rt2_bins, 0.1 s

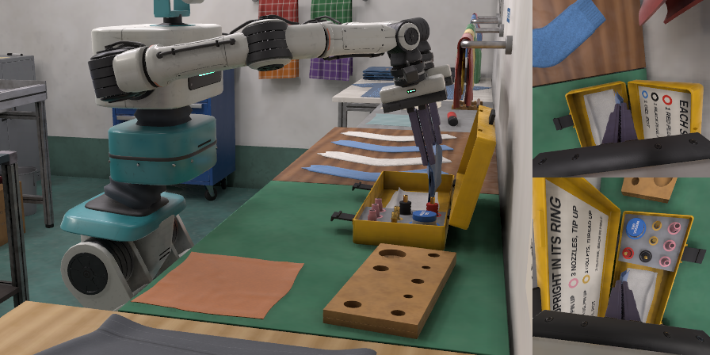R 639 -1 941, 25 7 -97, -97 -1 -25, 2. L 641 214 943, 26 -7 -96, 97 -1 26, 2. Base. Camera 740 -1544 1265, -28 93 -23, 96 28 -1

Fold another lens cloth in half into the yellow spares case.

0 129 128 126 128 128 128 255 129 128 125 128 128 128 255 128 128 128
